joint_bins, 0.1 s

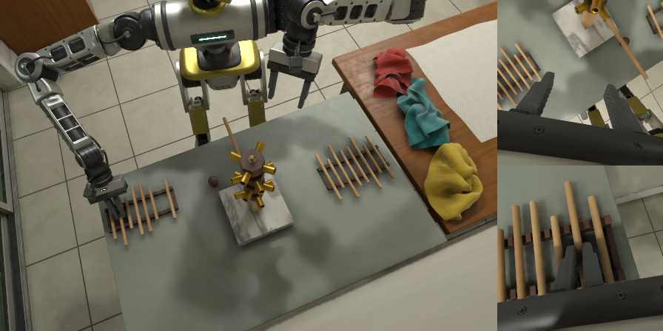R joints 34 80 -61 108 -129 31 31, 467 -369 18, 62 14 -77, 22 -98 0, 9. L joints 126 58 -84 128 113 -90 -136, 338 163 341, 32 -18 -93, -50 -86 0, 66. Torso joints 340. Base. Camera 810 37 1005, -42 2 -91, 12 99 -4

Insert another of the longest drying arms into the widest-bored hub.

131 131 130 132 135 132 124 0 128 128 128 128 128 128 128 154 128 128 128 128
